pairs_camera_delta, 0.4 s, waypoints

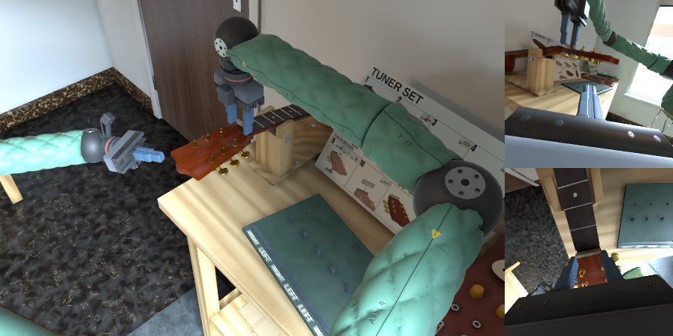R -28 -101 1064, 1 71 71, 66 52 -53, 43. L -225 -27 1134, 90 15 -42, -41 65 -64, 0. Base. Camera 1719, -1 -70 -71

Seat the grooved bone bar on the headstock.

R: position x=+2 y=+4 z=+5 grip=-10 | L: position x=+0 y=+0 z=+0 | base forward=+0 left=+0 turn_left=+0.0
